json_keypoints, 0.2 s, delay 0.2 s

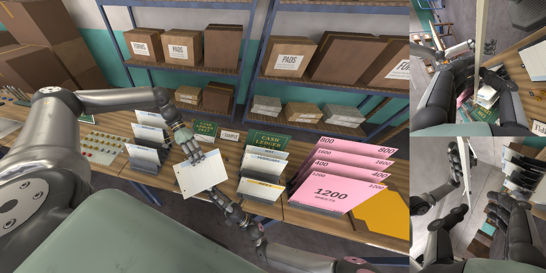R 333 80 193, 14 90 41, 42 32 -85, 35, tips 0 -27 145, 23 26 146, 0 26 146, -23 26 147. L 396 193 320, -39 -72 -58, 40 43 -81, 0, tips 0 9 144, 23 -9 145, 0 -8 146, -23 -8 146. Base. Camera 126 34 819, 60 27 -75, 41 -91 0
{"right": {"points": [316.1, -28.3, 143.2, 321.2, 70.8, 216.1, 344.4, 88.7, 169.2], "thumb": [0.0, -27.1, 144.9], "index": [23.0, 25.6, 146.3], "middle": [0.0, 25.9, 146.4], "ring": [-23.0, 25.6, 146.7]}, "left": {"points": [442.2, 278.9, 390.0, 399.9, 197.2, 312.3, 391.8, 188.4, 328.4], "thumb": [0.0, 9.4, 143.7], "index": [23.0, -8.6, 145.5], "middle": [0.0, -8.3, 145.6], "ring": [-23.0, -8.5, 145.5]}, "base": [0.0, 0.0, 0.000]}

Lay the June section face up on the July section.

{"right": {"points": [330.1, 0.7, 196.7, 337.6, 100.5, 268.5, 359.9, 117.8, 220.6], "thumb": [0.0, -27.0, 145.2], "index": [23.0, 25.6, 146.4], "middle": [0.0, 26.1, 146.4], "ring": [-23.0, 25.5, 146.7]}, "left": {"points": [442.1, 278.7, 390.3, 399.8, 196.9, 312.8, 391.7, 188.2, 328.9], "thumb": [0.0, -6.5, 136.8], "index": [23.0, 3.5, 139.7], "middle": [0.0, 7.5, 137.2], "ring": [-23.0, 4.2, 139.1]}, "base": [-0.1, 0.0, 0.000]}
